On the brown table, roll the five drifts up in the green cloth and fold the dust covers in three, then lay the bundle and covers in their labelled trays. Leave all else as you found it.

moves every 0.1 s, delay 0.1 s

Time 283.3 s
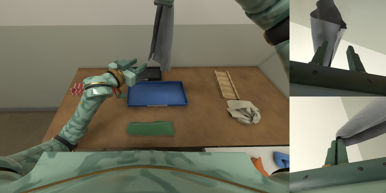C558 R520519361512546588481588457002e580520308 L499569341557518580418500558044e423606262 E500558

hold
hold
hold
hold
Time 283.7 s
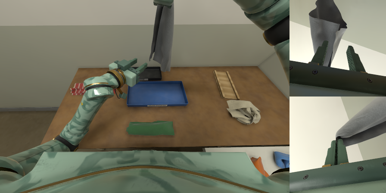C558 R520519361512545588480588457002e580520309 L499569341557517581418500557044e424606262 E500558

hold
hold
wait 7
L501500501
L503501503
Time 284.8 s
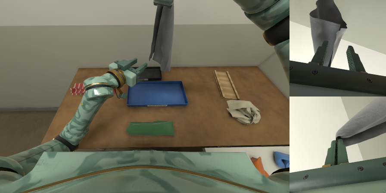C558 R520519361512545588480588457002e580520309 L499569341557517581418500557044e424606262 E500558

L505501505
L506502508
L508503511
L509503512500500500497
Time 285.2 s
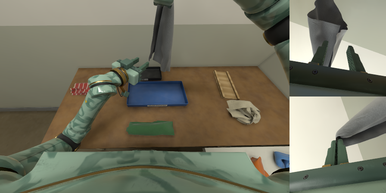C558 R520519361512545588480588457002e580520309 L502570344557517581418500558044e426606263 E500558

L510503513
L510504513
L510504513
L510503513
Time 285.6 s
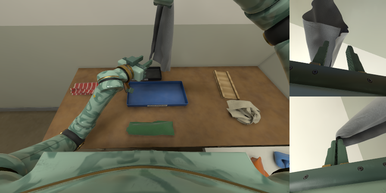C558 R520519361512545588480588457002e580520309 L506572350557518581418500558041e429605267 E500558

L508503512
L507503509
L505501505
L503500503
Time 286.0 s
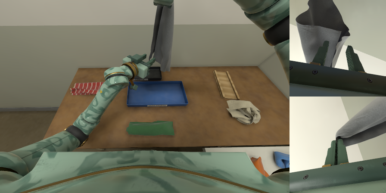C558 R520519361512545588480588457002e580520308 L510573355557517580418500558041e433604270 E500558

hold
L500500500
L500500499500499500460
hold
